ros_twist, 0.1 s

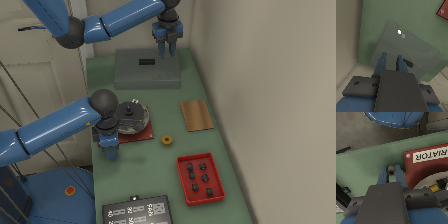R 371 21 15, 0 0 -100, -33 94 0, 21. L 479 399 110, 0 0 -100, -86 -50 0, 28. Base. Camera 603 -538 908, -7 64 -76, 99 16 3

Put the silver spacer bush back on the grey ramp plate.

right_twist: {linear: {x: 0.000, y: 0.000, z: 0.000}, angular: {x: 0.00, y: 0.00, z: 0.00}}
right_gripper: {position: 0.000}
left_twist: {linear: {x: 0.000, y: 0.000, z: 0.000}, angular: {x: 0.00, y: 0.00, z: 0.00}}
left_gripper: {position: 0.028}
cmd_vel: {linear: {x: 0.000, y: 0.000}, angular: {z: 0.00}}
